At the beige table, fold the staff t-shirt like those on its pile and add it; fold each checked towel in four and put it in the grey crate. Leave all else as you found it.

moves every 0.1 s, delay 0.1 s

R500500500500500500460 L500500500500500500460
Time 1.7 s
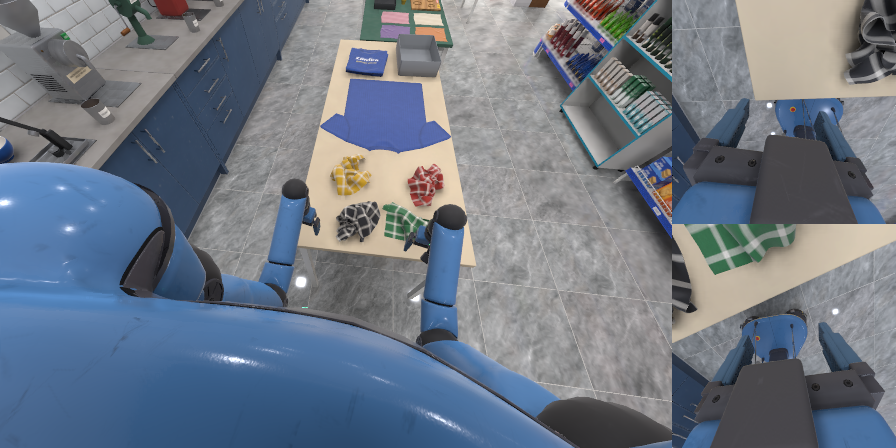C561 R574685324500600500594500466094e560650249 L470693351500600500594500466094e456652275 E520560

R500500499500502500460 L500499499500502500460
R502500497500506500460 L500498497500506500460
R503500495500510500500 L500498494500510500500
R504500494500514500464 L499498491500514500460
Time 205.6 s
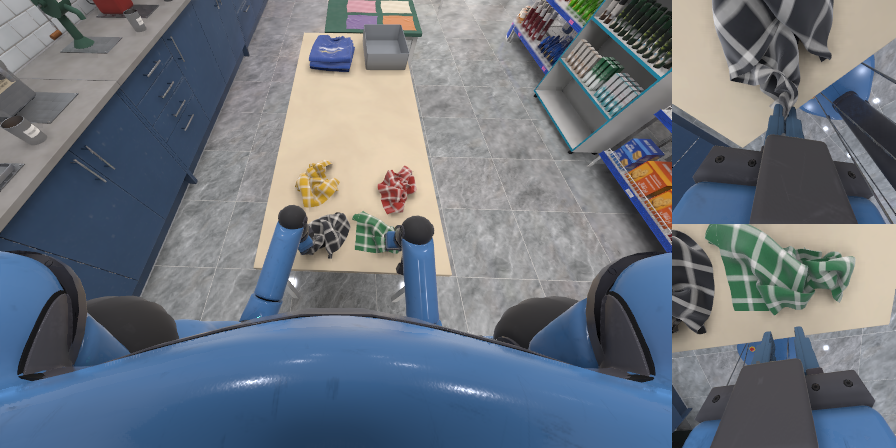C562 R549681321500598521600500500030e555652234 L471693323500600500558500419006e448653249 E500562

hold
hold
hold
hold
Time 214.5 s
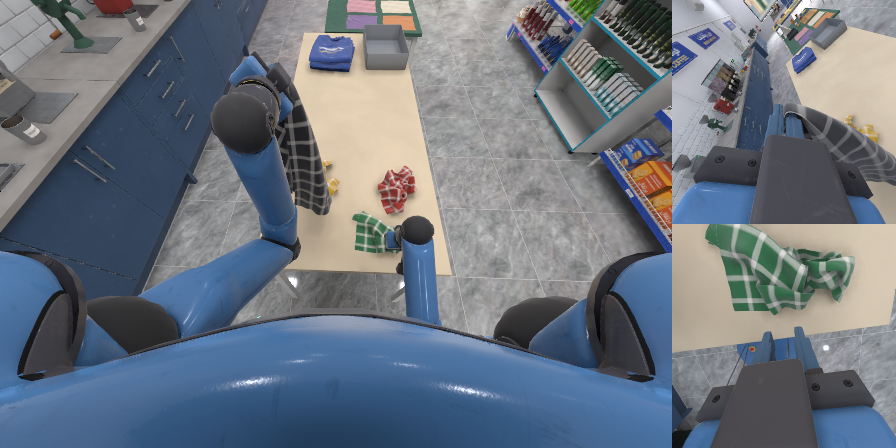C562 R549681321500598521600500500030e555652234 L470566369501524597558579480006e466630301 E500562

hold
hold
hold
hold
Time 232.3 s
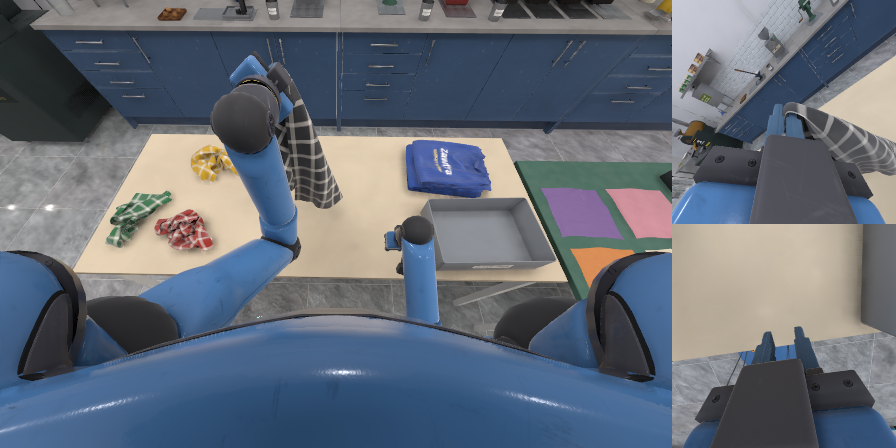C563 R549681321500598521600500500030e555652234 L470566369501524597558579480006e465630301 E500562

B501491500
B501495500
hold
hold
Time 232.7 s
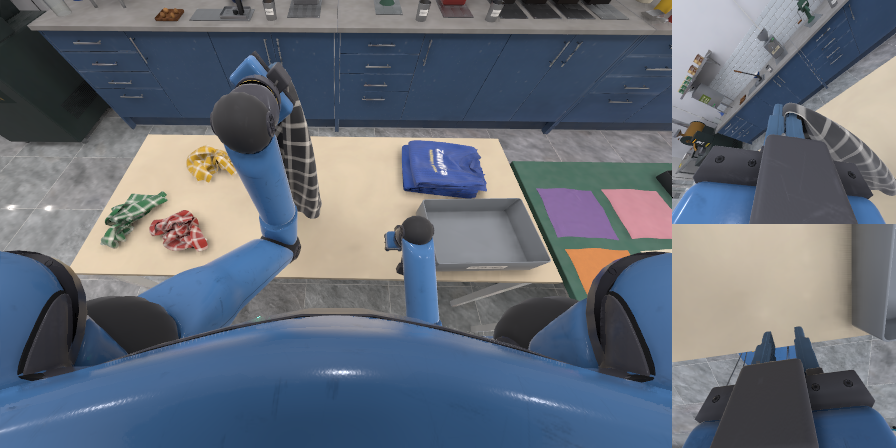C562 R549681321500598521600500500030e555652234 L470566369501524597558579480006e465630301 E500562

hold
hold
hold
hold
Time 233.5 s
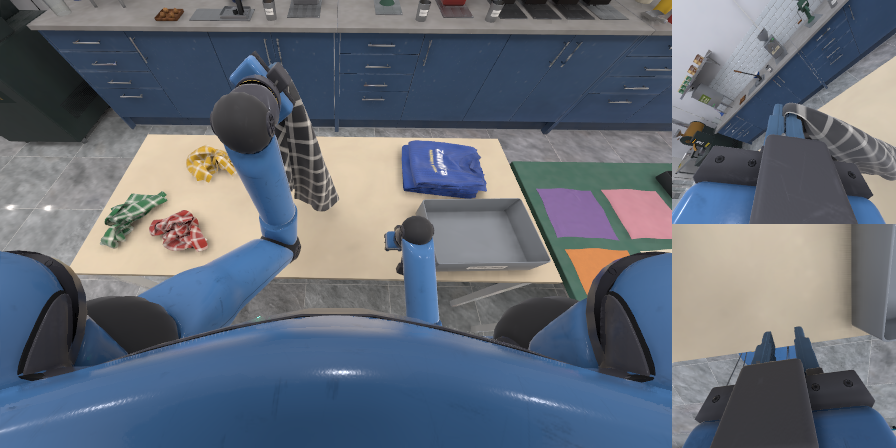C562 R549681321500598521600500500030e555652234 L470566369501524597559579480006e466630301 E500562

hold
hold
hold
hold
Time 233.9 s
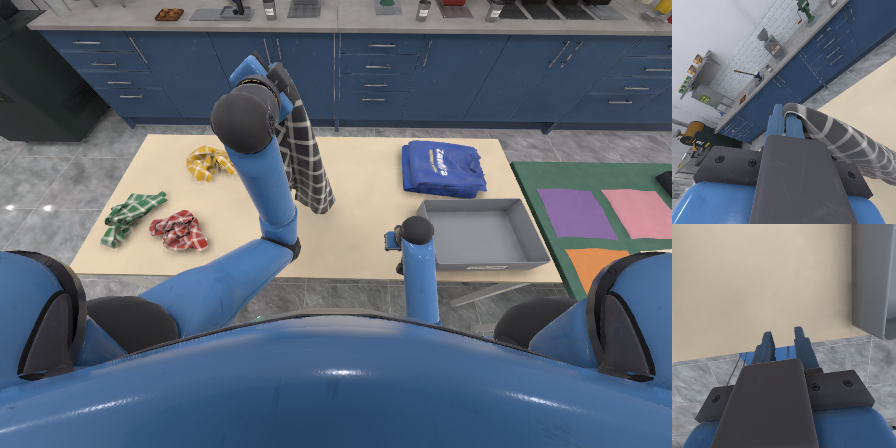C562 R549681321500598521600500500030e555652234 L470566369501524597559579480006e466630301 E500562

hold
hold
hold
hold
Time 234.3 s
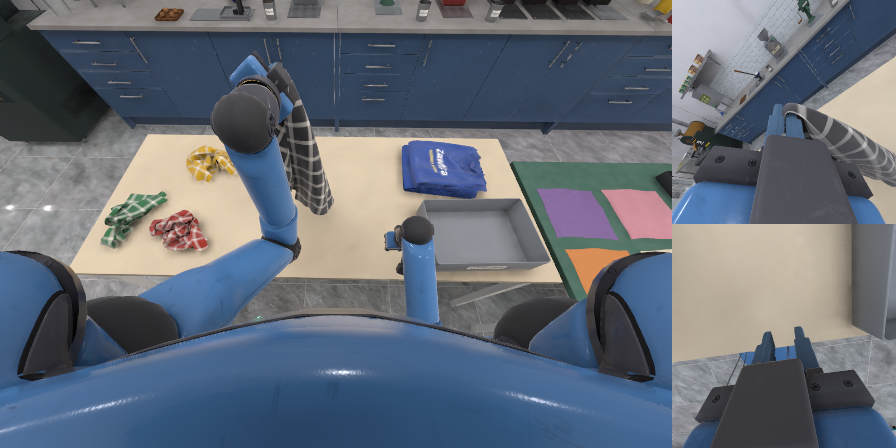C562 R549681321500598521600500500030e555652234 L470566369501524597559579480006e466630301 E500562

hold
hold
hold
hold
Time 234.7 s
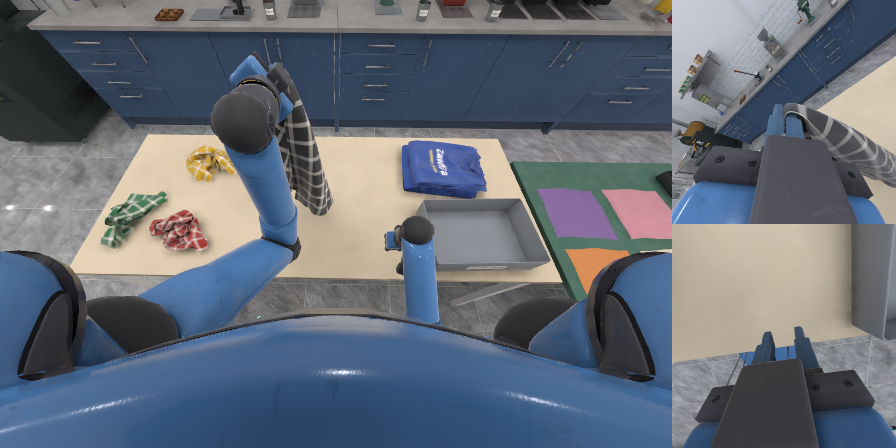C562 R549681321500598521600500500030e555652234 L470566369501524597558579480006e466630301 E500562

hold
hold
hold
hold
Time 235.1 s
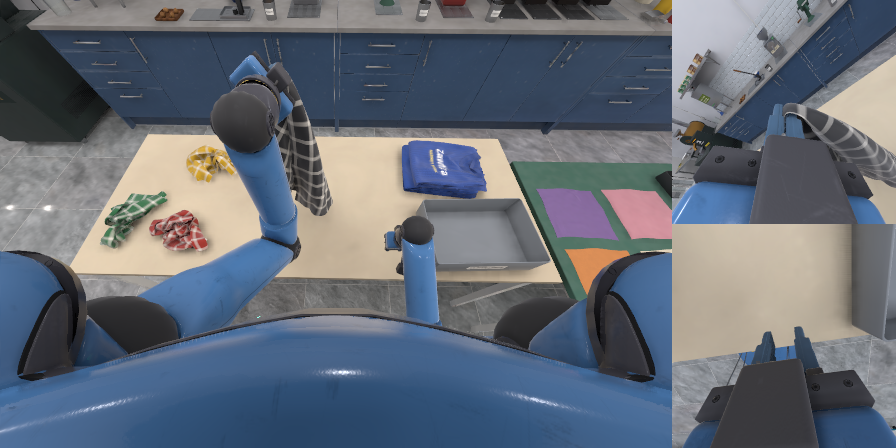C562 R549681321500598521600500500030e555652234 L470566369501525597558579479006e466630301 E500562

hold
hold
hold
hold
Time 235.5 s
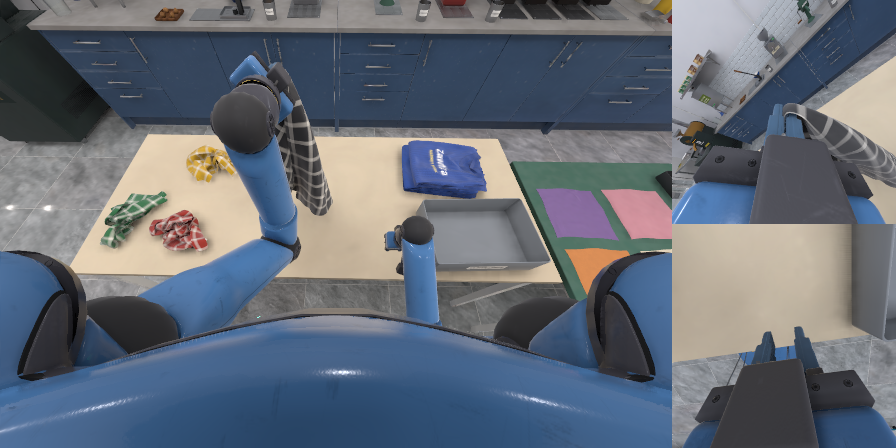C562 R549681321500598521600500500030e555652234 L470566369501524597559579480006e466630301 E500562

hold
hold
hold
hold
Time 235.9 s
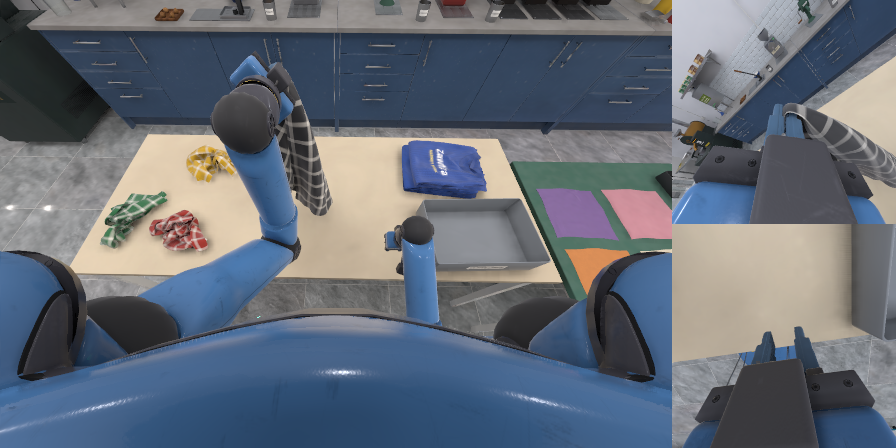C562 R549681321500598521600500500030e555652234 L470566369501524597559579480006e466630301 E500562

hold
hold
hold
hold
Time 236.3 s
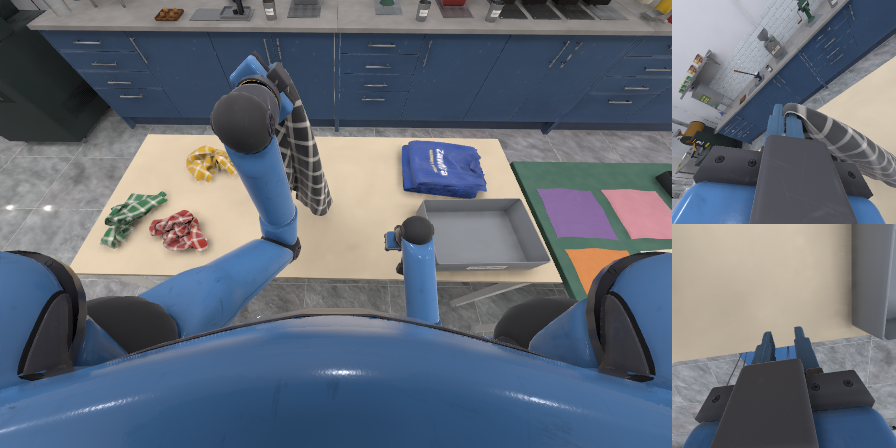C562 R549681321500598521600500500030e555652234 L470566369501524597559579480006e466630301 E500562

hold
hold
hold
hold
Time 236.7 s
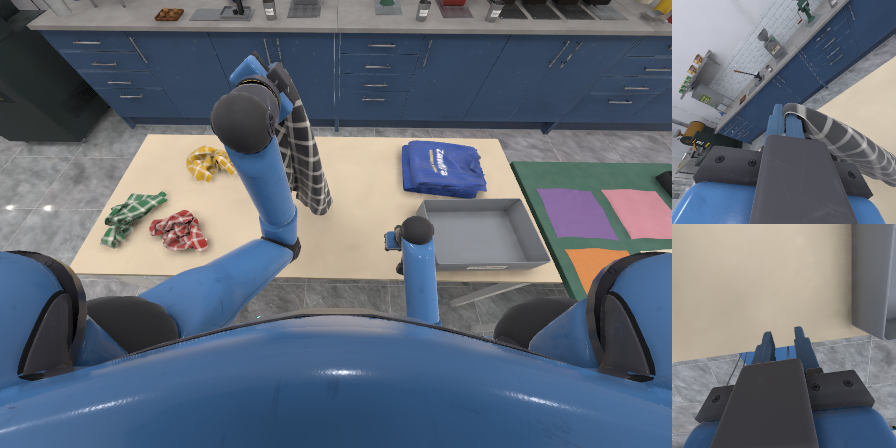C562 R549681321500598521600500500030e555652234 L470566369501524597559579480006e466630301 E500562

hold
hold
hold
hold
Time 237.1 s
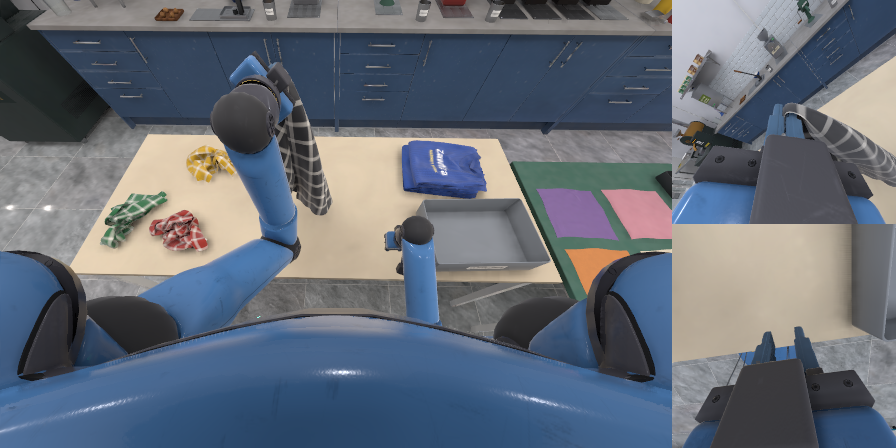C562 R549681321500598521600500500030e555652234 L470566369501524597559579480006e466630301 E500562

hold
hold
hold
hold
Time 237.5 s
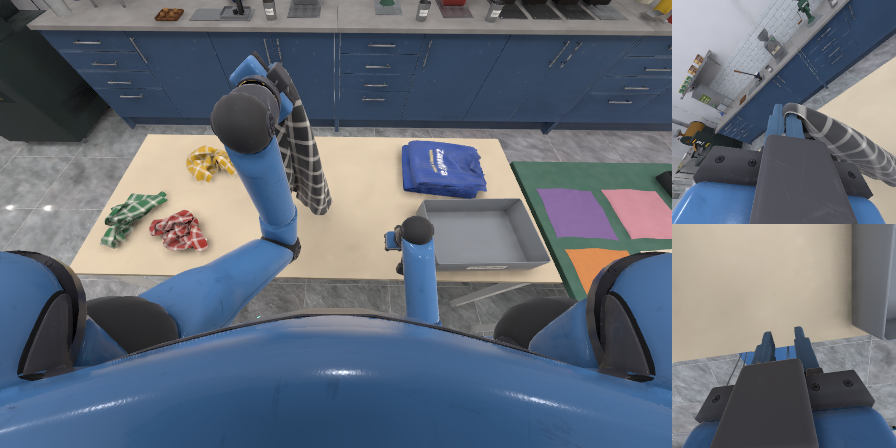C562 R549681321500598521600500500030e555652234 L470566369501524597559579480006e466631301 E500562

hold
hold
hold
hold
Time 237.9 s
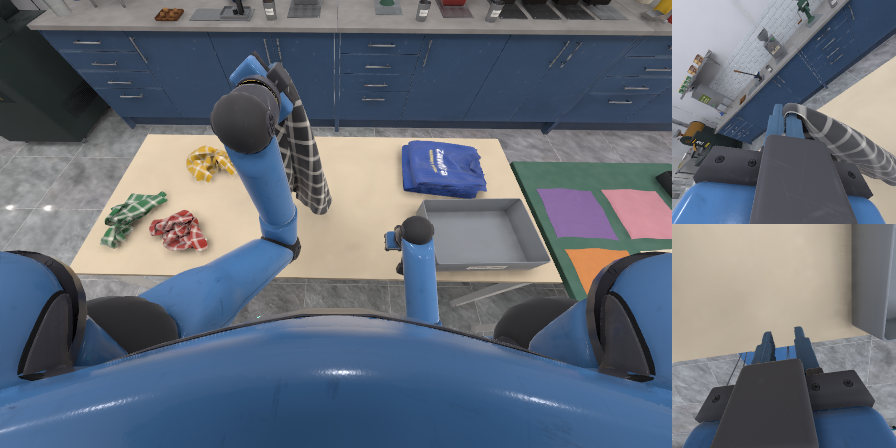C562 R549681321500598521600500500030e555652234 L470566369501524597559579480006e466630301 E500562

hold
hold
hold
hold
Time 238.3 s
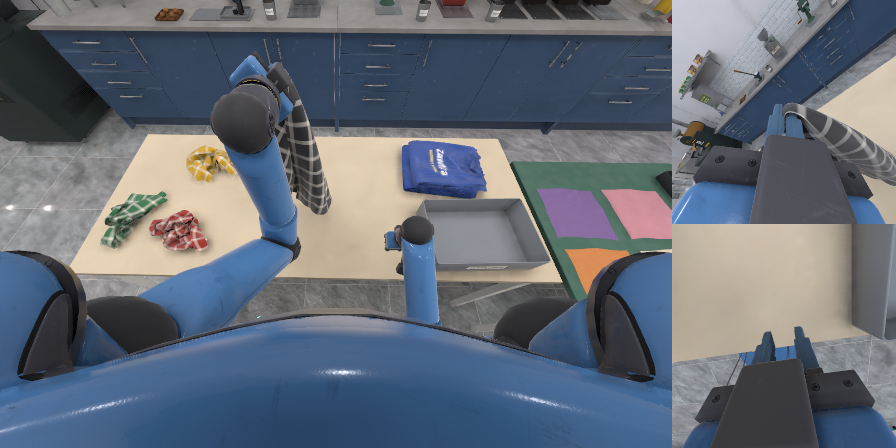C562 R549681321500598521600500500030e555652234 L470566369501524597559579480006e466630301 E500562

hold
hold
hold
hold
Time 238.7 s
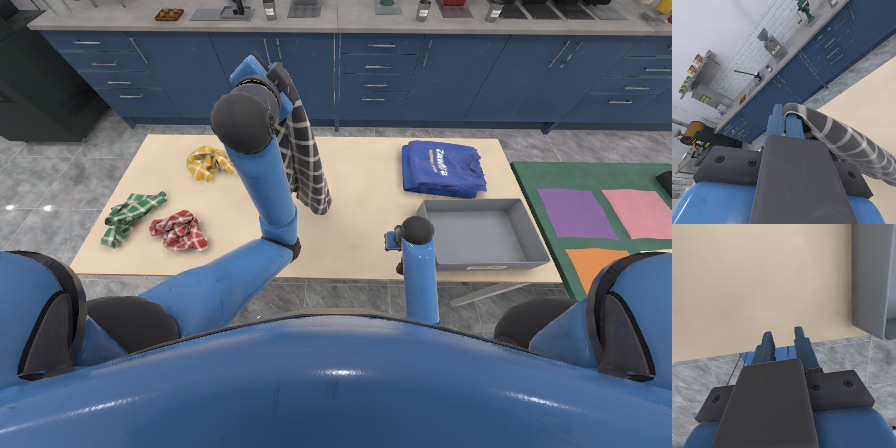C562 R549681321500598521600500500030e555652234 L470566369501524597559579480006e466630301 E500562

hold
hold
hold
hold
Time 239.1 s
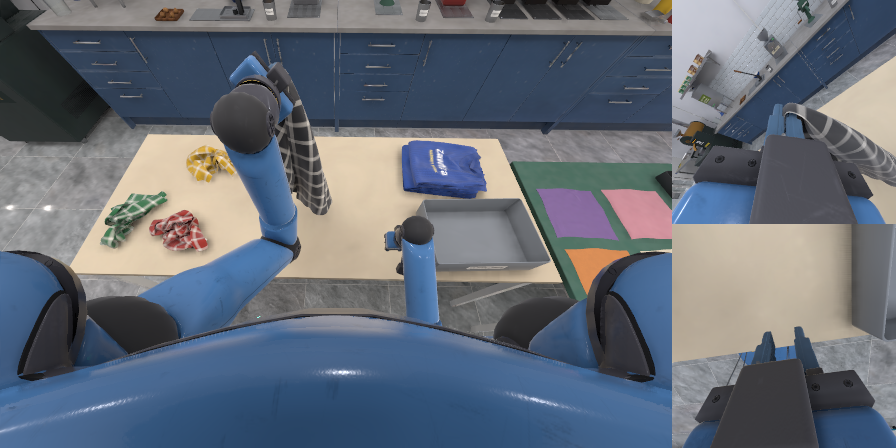C562 R549681321500598521600500500030e555652234 L470566369501524597559579480006e466630301 E500562

hold
hold
hold
hold
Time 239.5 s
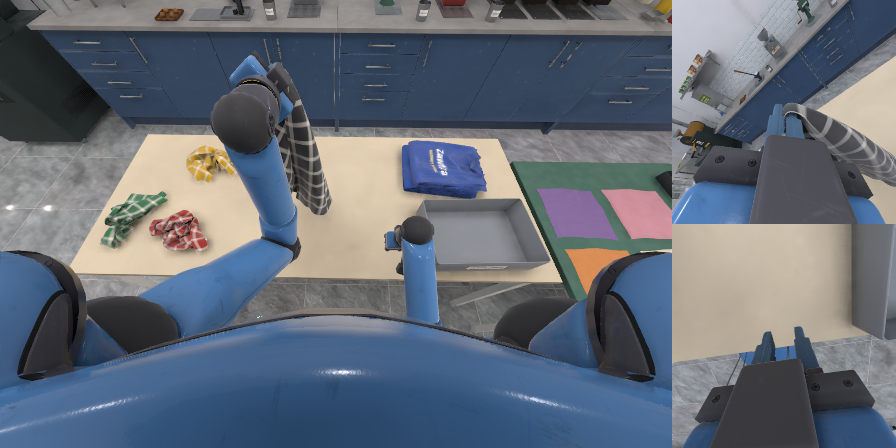C562 R549681321500598521600500500030e555652234 L470566369501524597559579480006e466630301 E500562

hold
hold
hold
hold
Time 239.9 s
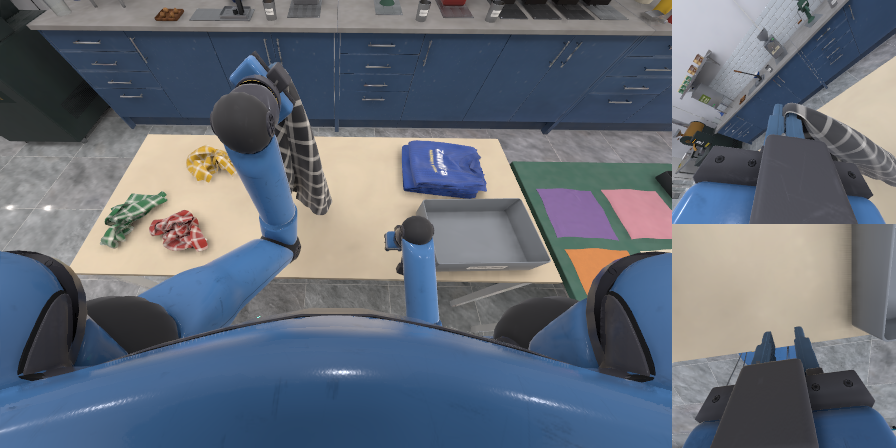C562 R549681321500598521600500500030e555652234 L470566369501524597559579480006e466630301 E500562

hold
hold
hold
hold
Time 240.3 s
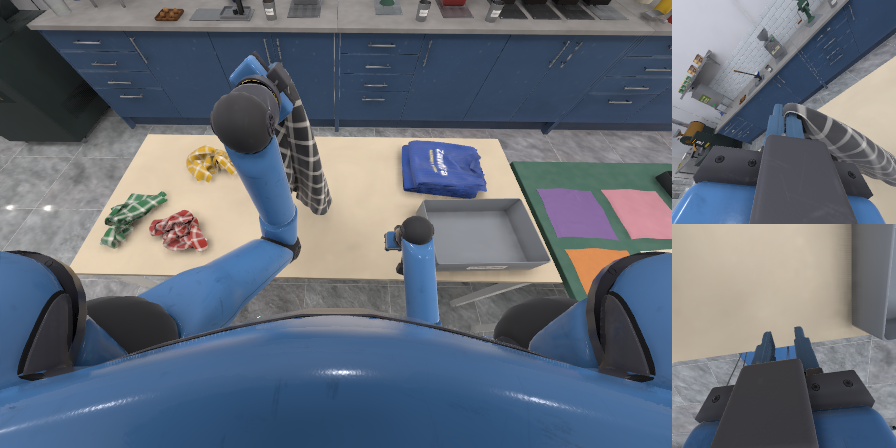C562 R549681321500598521600500500030e555652234 L470566369501524597559579480006e466630301 E500562

hold
hold
hold
hold
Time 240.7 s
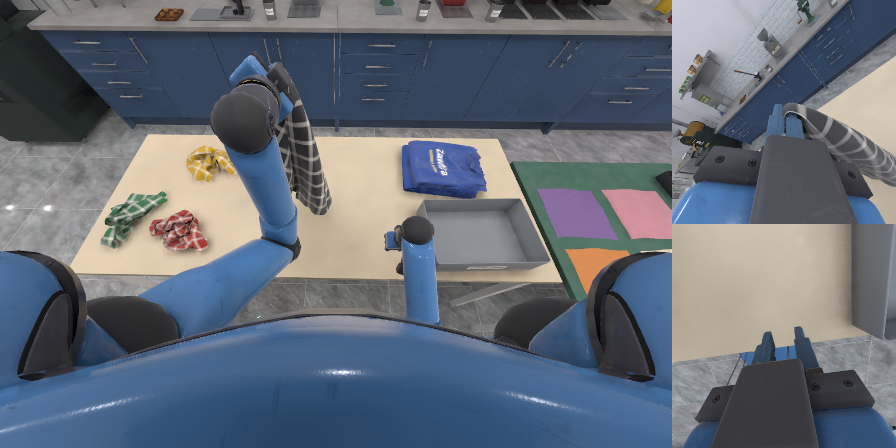C562 R549681321500598521600500500030e555652234 L470566369501524597559579480006e466630301 E500562

hold
hold
hold
hold
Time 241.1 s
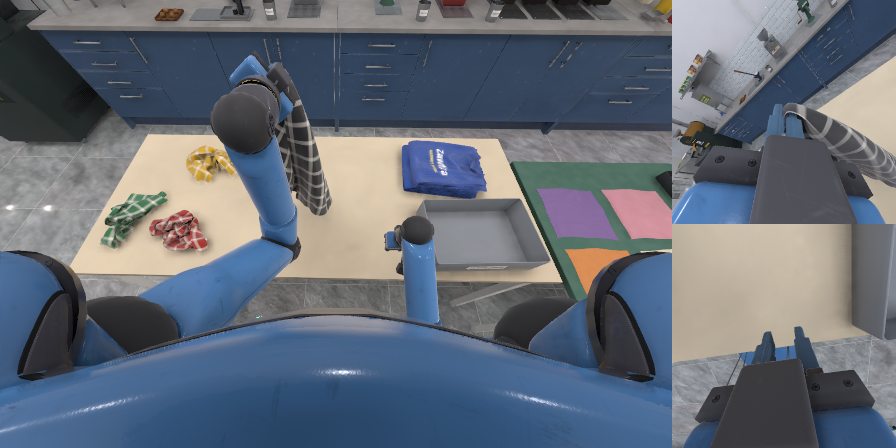C562 R549681321500598521600500500030e555652234 L470566369501524597559579480006e466630301 E500562

hold
R502500500500499500500 L492500500
R505500499500498500500 L482501500499500500500
R508499499500497499500 L472503500
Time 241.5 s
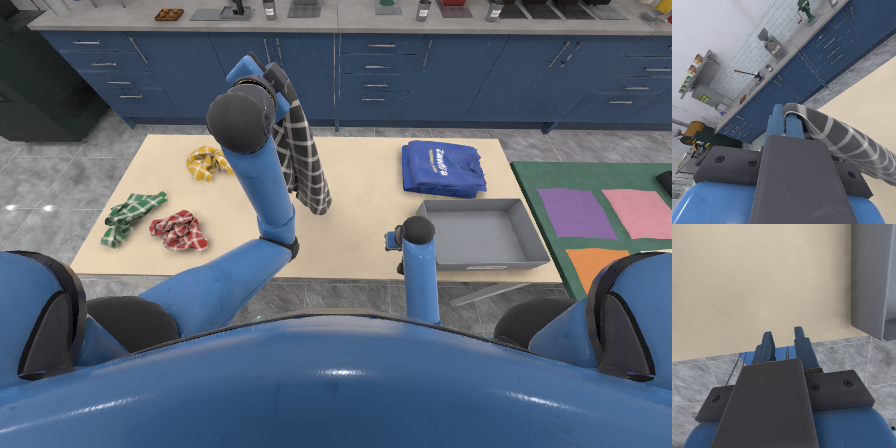C562 R550681321500598521600500501030e555652234 L467566370501525597558579480006e464631301 E500562

R510499499500497499500 L464503500499500500500
R510500499500497499500 L461504500498500500500
R510500498500496499500 L461504500
R511500498500496499500 L462504500499500500500
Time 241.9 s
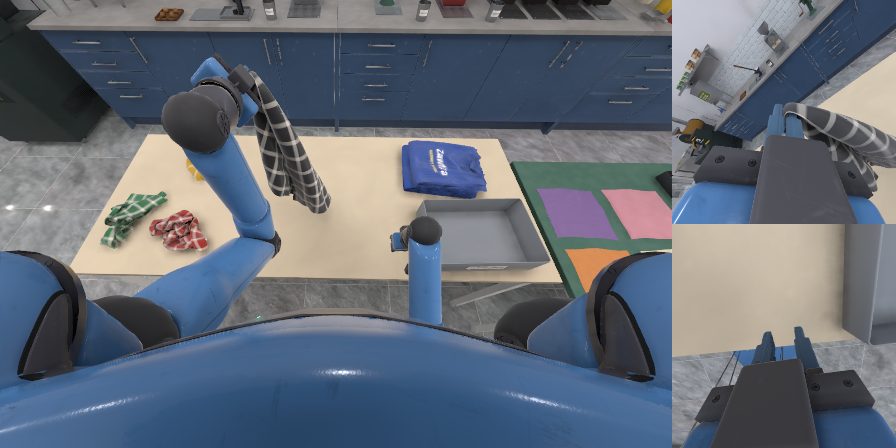C562 R554681320500598521600499506030e555652233 L452568370501527596558578478006e453631303 E500562

R512500499500497499500 L462503500498500500500
R512500499500497499500 L462503500
R511500499500496499500 L462503500499499500500
R511500498500496499500 L462504500498499500500
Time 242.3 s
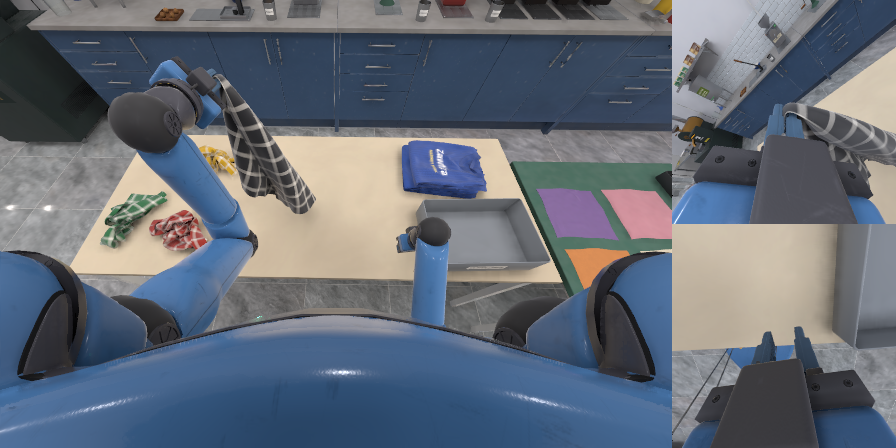C562 R559681320499598521599498512030e553652233 L435569370501529596558578476006e438631302 E500562

R511499498500497499500 L465505500498500500500
R512498499500496499500 L478510499497500500500
R513498500500495498500 L495516498496500500500
R515498500500495498500 L512522497495500500500
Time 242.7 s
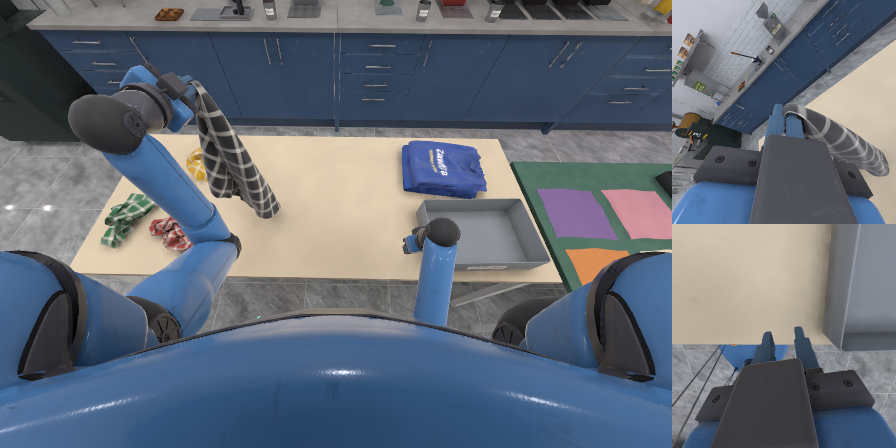C562 R565681320500598521598497518030e553652233 L423573370500533594559576473006e428632299 E500562

R515498500500495499500 L523526496493500500500
R515497500500494499500 L527529495493500500500
R515497500500494498500 L527529495493499500500
R515497499500495498500 L526529495492500500500
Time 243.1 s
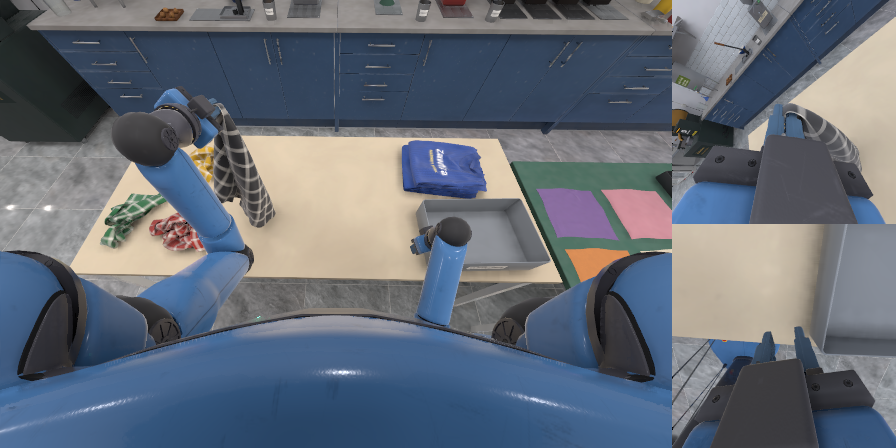C562 R571680319500598521596495527030e552652235 L432585368500542591559573466006e435637294 E500562

R514497499499495499500 L526529495492500500500
R513497499499495499500 L527528496493500500500
R512497499500495499500 L528527497494500500500
R511497498500496499500 L529527497494500500500
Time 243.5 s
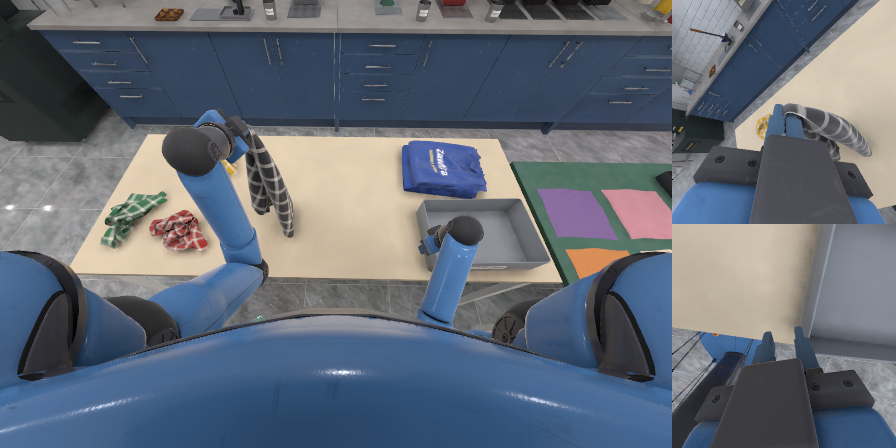C562 R577678319500598520594493534030e552653238 L444598366500552586559569458006e444642288 E500562

R510497498500496499500 L529526497493500500500
R510498498500496499500 L529526497493501500500
R510498498500496499500 L529526498494501500500
R510498498500496499500 L528526498494500500500
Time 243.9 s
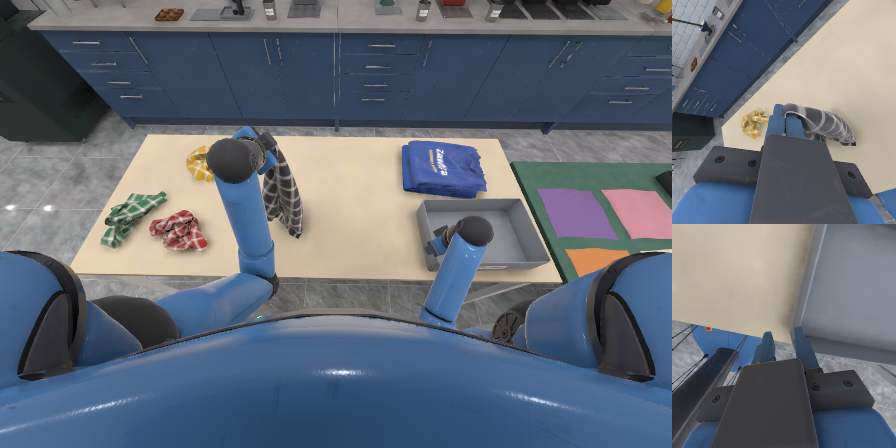C562 R582677318500598520591492540030e552653240 L457610365500560580558565451006e451645281 E500562

R510498497500496499500 L528526498494500500500
R510498497500496499500 L529526497494500500500
R511497498500496499500 L529526497493500499500
R510498498500496499500 L529527498493501499500
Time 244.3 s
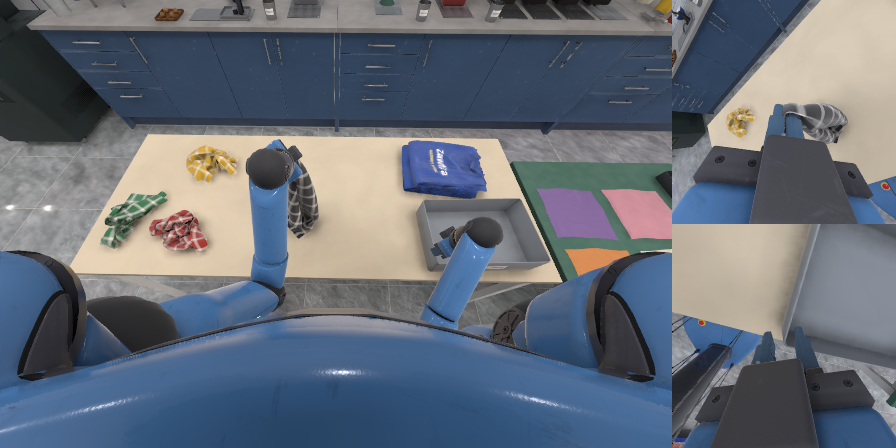C562 R587677317499598521588491546030e553653241 L470622364500567574559560446006e456647275 E500562

R509499498500496499500 L528528498493501499500
R508499498500496499500 L527528499493501497500
R508499498500496499500 L527528500492501496500
R508500498500496499500 L527529499491501496500
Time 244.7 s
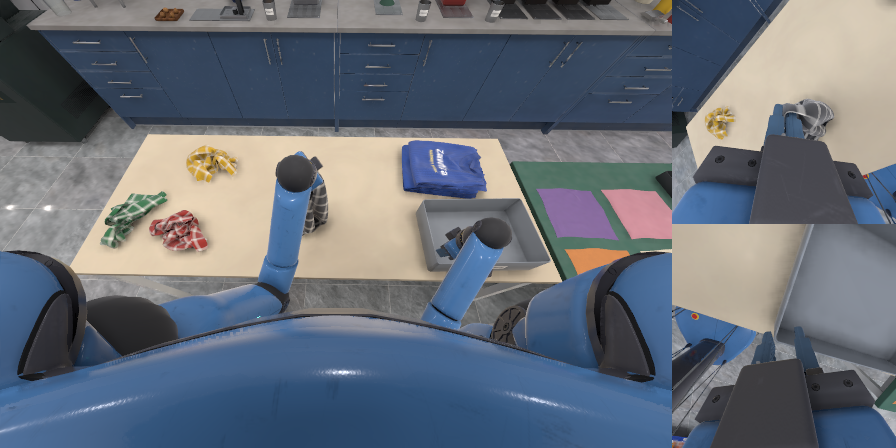C562 R591676316499598521585490551030e553653243 L482635364502575566560552439006e458647273 E500562

R508500498500497499500 L527528499492501496500
R507500498500497499500 L527528500492501496500
R507499498500496499500 L527528500492501496500
R508499498500496499500 L527528499492501496500
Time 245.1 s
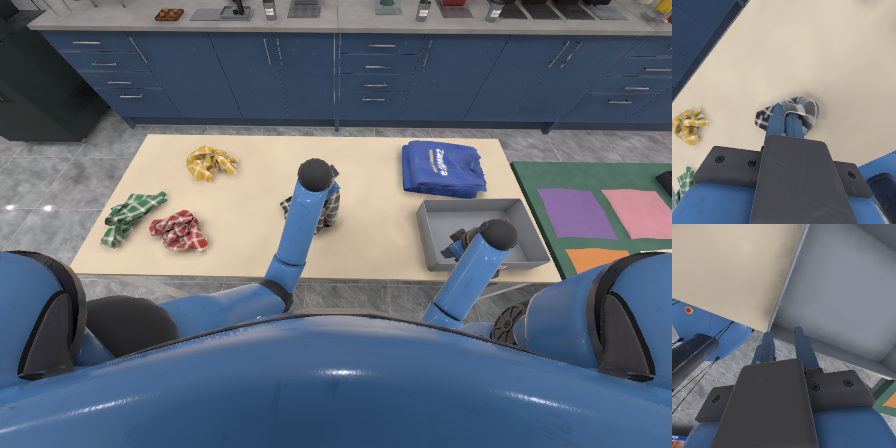C562 R594676316500598521582489556030e554653243 L495648364508583556562540432006e461647273 E500562

R508500498500496499500 L527528499492501495500
R508500498500496499500 L527528500492501495500
R507499498500497499500 L527528499492501496500
R506500498500497499500 L527529499492501497500
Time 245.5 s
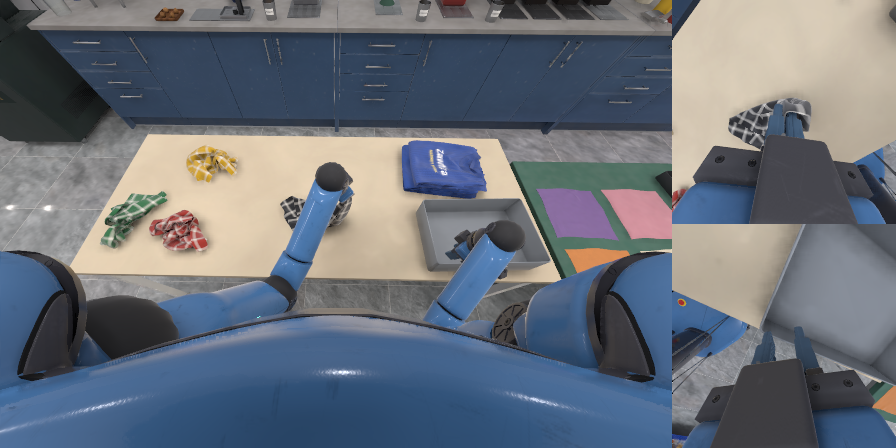C562 R598676315500598521578487561030e555653245 L507661363514588545563527427006e463646275 E500562

R505500498500497499500 L526529500492501497500
R504500499500497499500 L525529501492502497500
R503500500500497499500 L524529501492502497500
R503500500500497499500 L524529501493502497500
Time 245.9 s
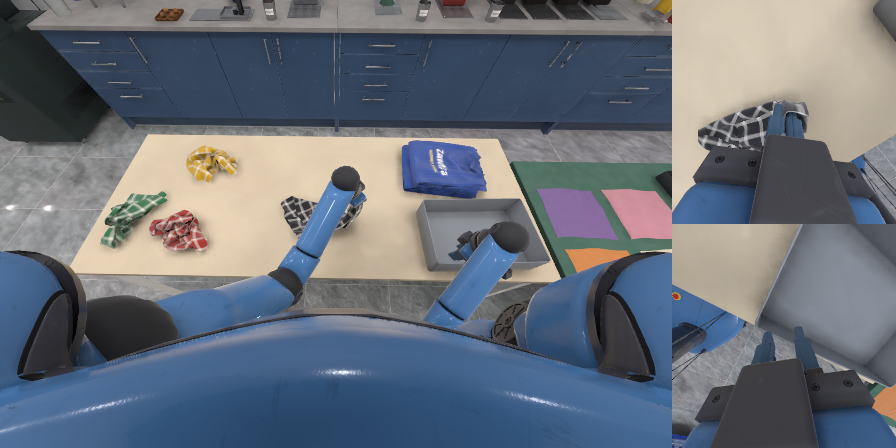C562 R600676314500598521575486565030e555653245 L518675364518593533562515423006e467644278 E500562

R503500500500498500500 L524529501493502498500
R503500500500498500500 L525529501492501498500
R503499500500497499500 L525529501493501497500
R502499500 L524529501493502497500
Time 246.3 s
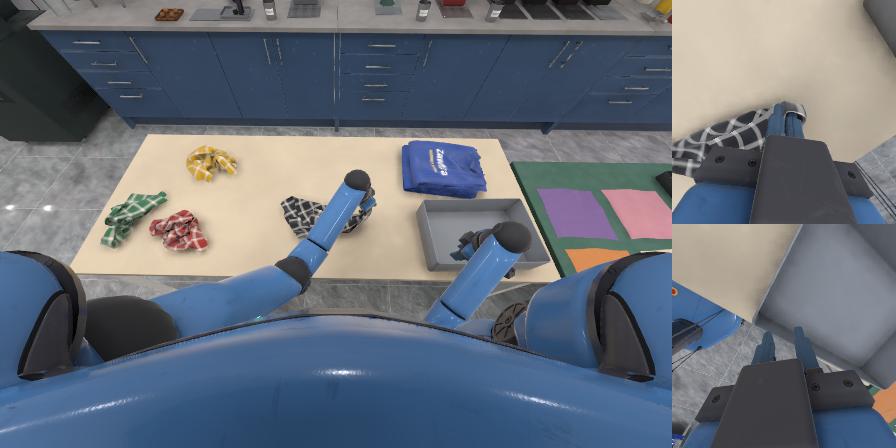C562 R601676314500598521572486568030e556653246 L530688364522595522561504421006e472639284 E500562

R501499500500499500500 L524529502494502498500
L525528503495502499500
L524527502495502499500
L519522502496501498500
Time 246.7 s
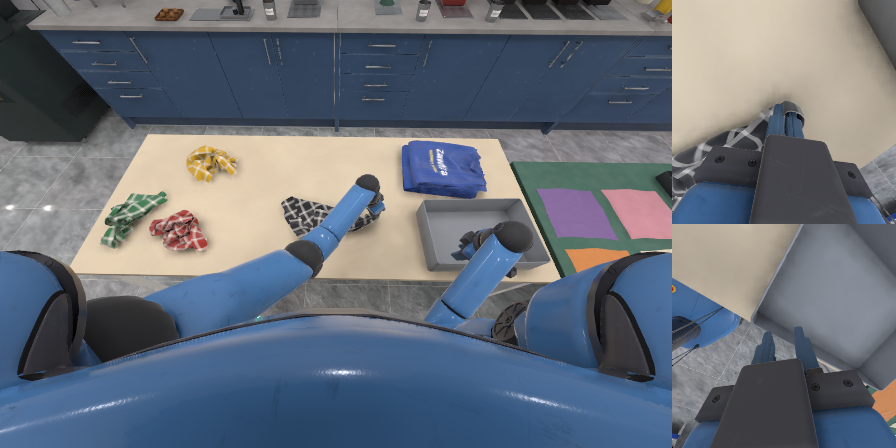C562 R602676314500598521571486569030e556653246 L541701365524596512559495419006e480632292 E500562

L513515502497501499500
L506507501
hold
hold
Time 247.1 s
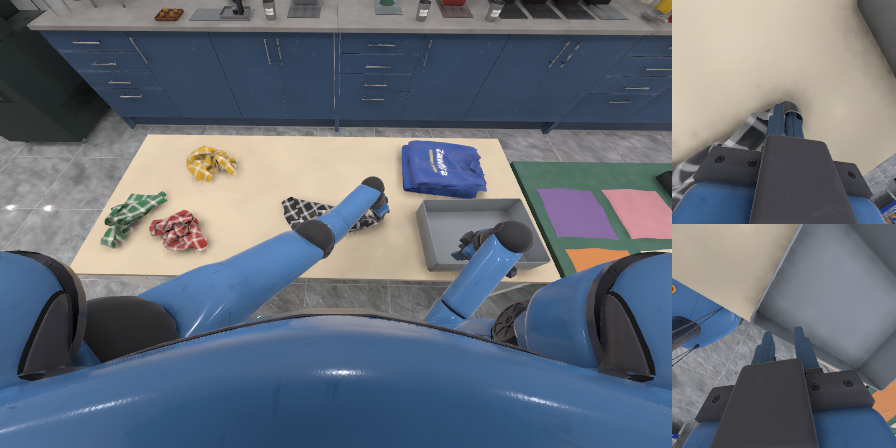C562 R601676314500598521571486569030e556653246 L545707365526596508558491419006e487621301 E500562

hold
hold
hold
L501500500500500500529
hold
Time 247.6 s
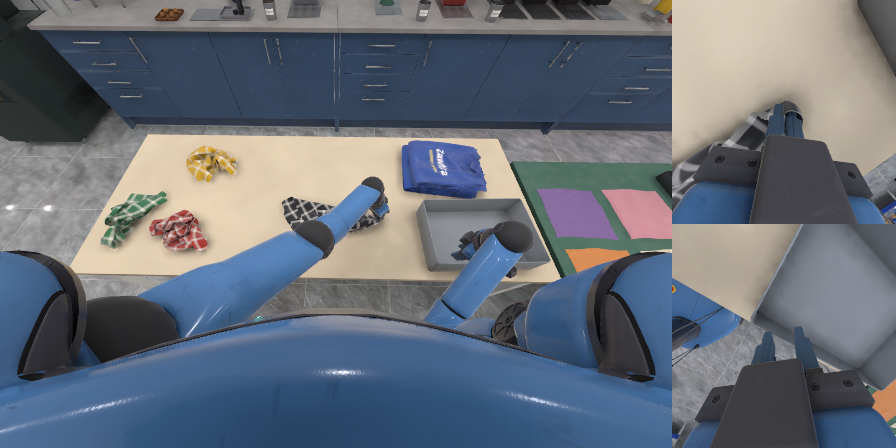C562 R601676314500598521571486569030e556653246 L545707366526596508558491419006e487621301 E500562

R500500499
hold
hold
hold
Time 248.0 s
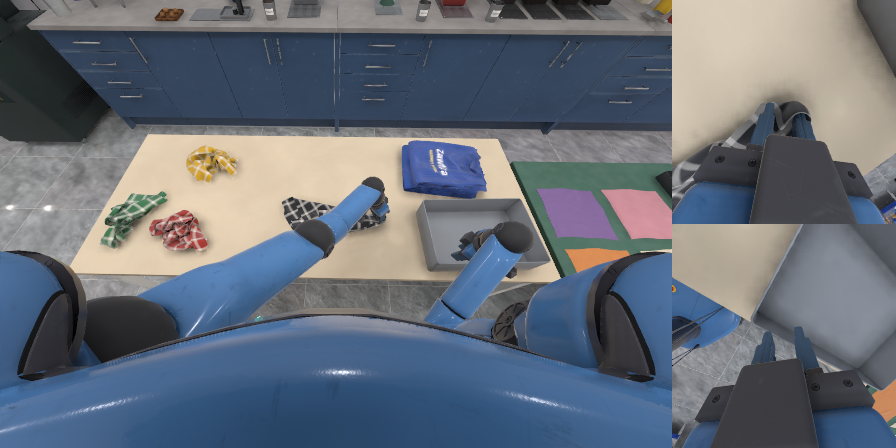C562 R602676314500598521571486569030e556653246 L546707366526596508558491419034e487621301 E500562

hold
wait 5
L500488500
L500474501
L494464501
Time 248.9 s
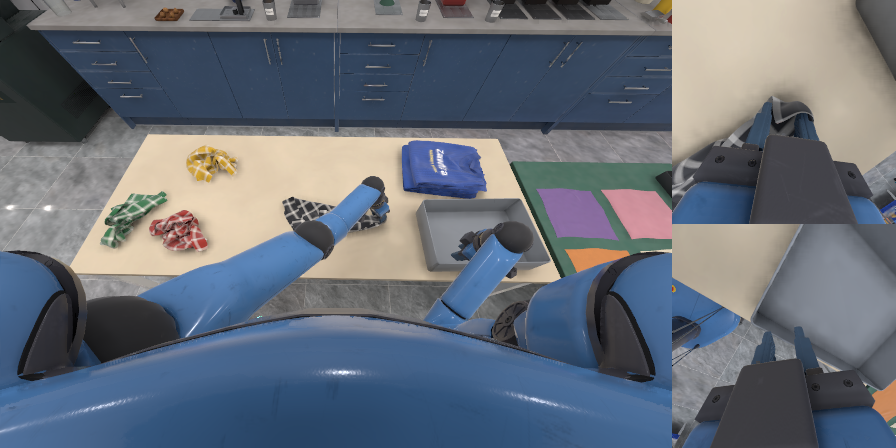C562 R601676314500598521571486569030e556653246 L546705366526596508558491419035e486622300 E500562

L485458501
L472460500
L460465500
L455468500
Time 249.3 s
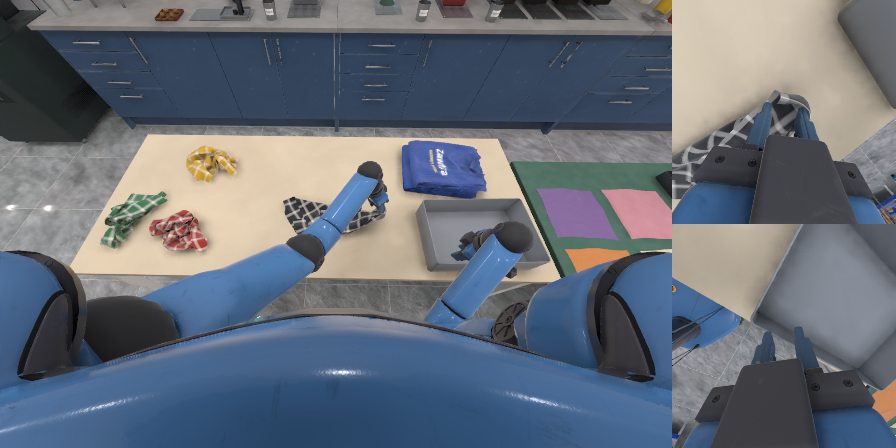C562 R601676314500598521571486569030e556653246 L539688366526596509558492419035e479630295 E500562

L454470500
L450482498500501501500
L446495495501503501500
L444500494501504501500
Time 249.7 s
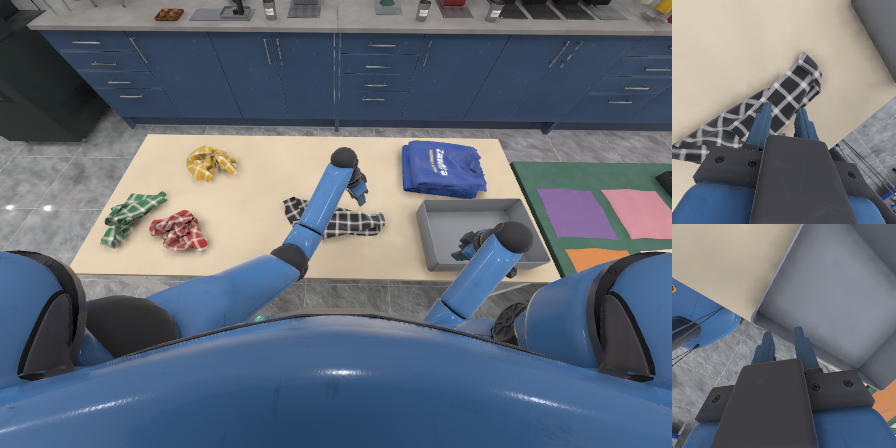C562 R602676314500598521571486569030e556653246 L518676366526596509558492419035e469637291 E500562

L443501495500504502500
L443501495500505502500
L444501494501505502500
L445501494501504502500
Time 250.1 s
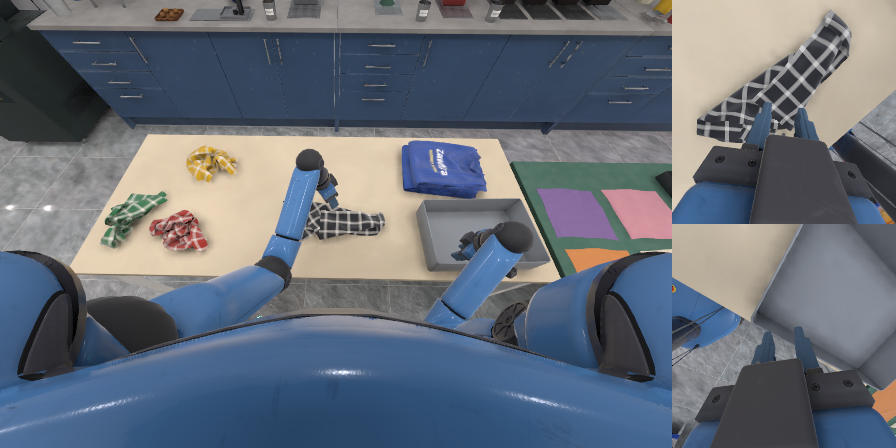C562 R602676314500598521571486569030e556653246 L493676363525597508552494415035e458642285 E500562

L444501495500504501500
L444500495500504501500
L444500495501504502500
L444501494501504502500
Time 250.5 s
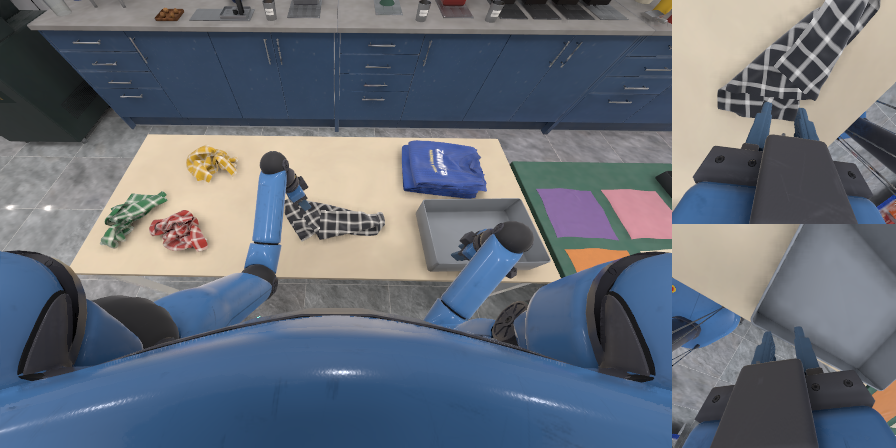C562 R601676314500598521571486569030e556653246 L469676361524597508547496412035e449645281 E500562

L444500494501504502500
L445500494501504502500
L445500495501504502500
L445500495501504502500
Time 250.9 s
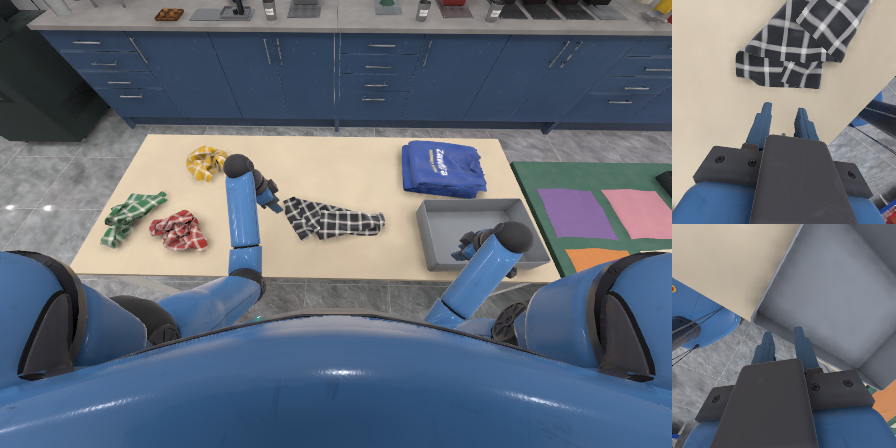C562 R601676314500598521571486569030e556653246 L444676358522597509541499409035e442646279 E500562

L447500495501504501500
L456500496500503501500
L469500497500502502500
L484500498
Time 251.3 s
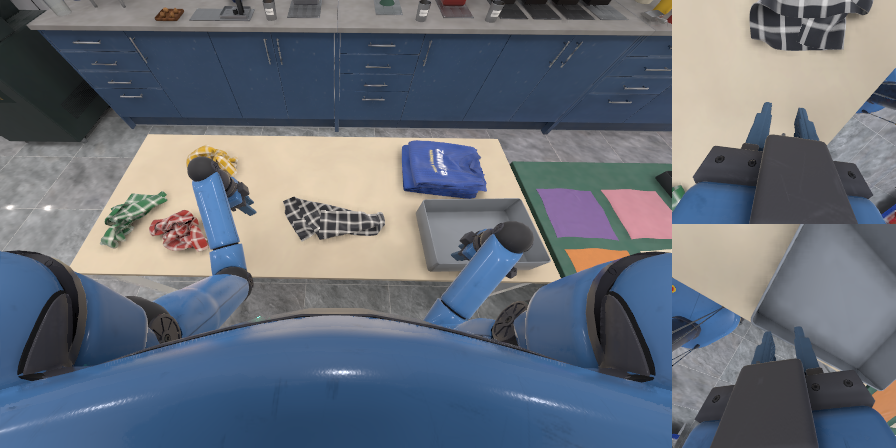C562 R602676314500598521571486569030e556653246 L421676356522597508536500407035e434645280 E500562

hold
L500499500500500500500
hold
R498500501500500500505 L501500501
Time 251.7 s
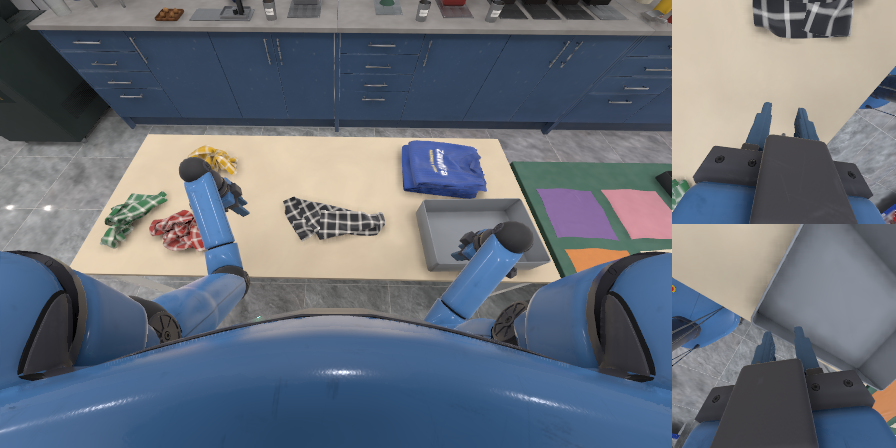C562 R601676314500598521571486569030e556653246 L417676356521597508535501406035e432644280 E500562

R490499506500502500500 L502502503
R479498511499504501500 L504503506500500501500
R467498517499506503500 L507504510501500502500
R458498523499508503500 L509506513501499502500
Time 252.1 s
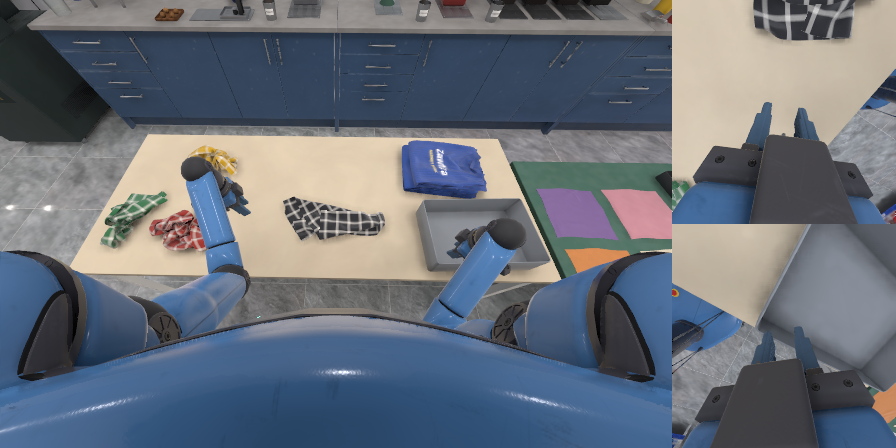C562 R597676317500598520573486567034e556653246 L418677357520598508535501406035e433644281 E500562

R455498525499509503500 L510507513500499502500
R454497525499510504500 L510507514501500502500
R454497525499510505500 L509507514501500502500
R454497525499509504500 L509506513501499502500
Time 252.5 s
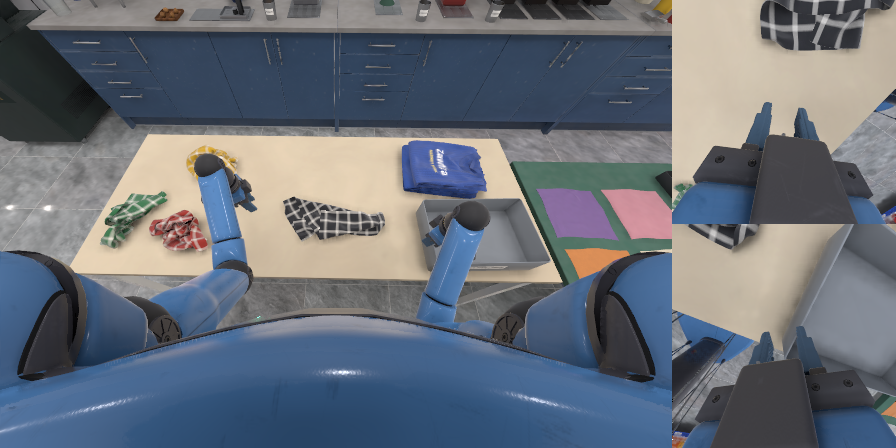C562 R577675327498598518582491556035e556653249 L422680363517598510535503407035e435643284 E500562

R454498525499509504500 L510506513501499502500
R454498525499509504500 L510507513501500502500
R454502524499509504500 L511507513501500502500
R454507523499509503500 L512508512
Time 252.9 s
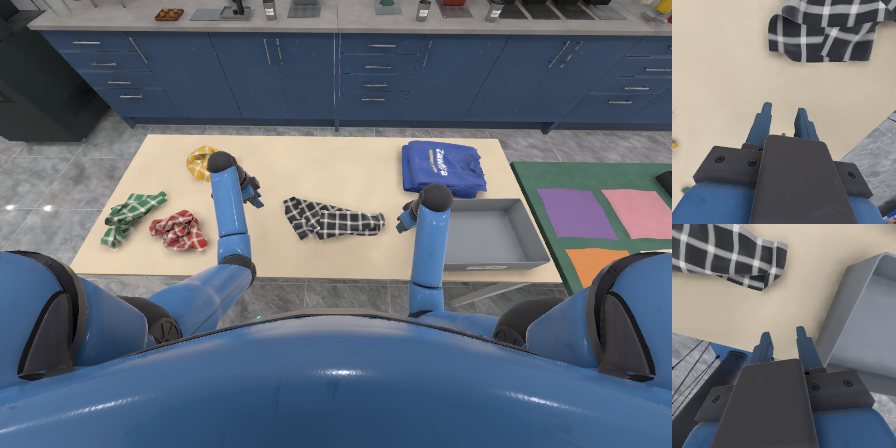C562 R557674338496599517590496544035e555652257 L427683369514598511536505407035e436642287 E500562

R454510522499509502500 L513509511501499501500
R454512521499509502500 L513509510501499502500
R454513521499509502500 L514509510501499502500
R455513522499509502500 L514509510502499501500
